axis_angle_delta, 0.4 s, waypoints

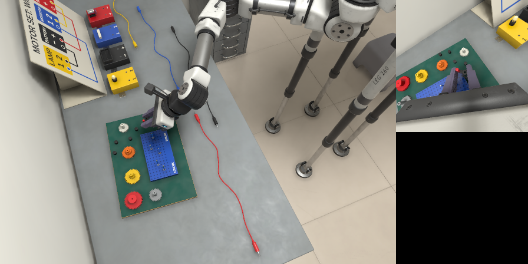R 883 -70 898, 60 -36 -72, -51 -86 1, 22. Base. Camera 938 431 1756, -19 -40 -89, -89 46 -2

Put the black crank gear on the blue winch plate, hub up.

position: 1.3 14.2 0.3; rotation: 0.10 -0.10 0.99 1.9; gripper: 0.0
base: 0.0 0.0 0.0
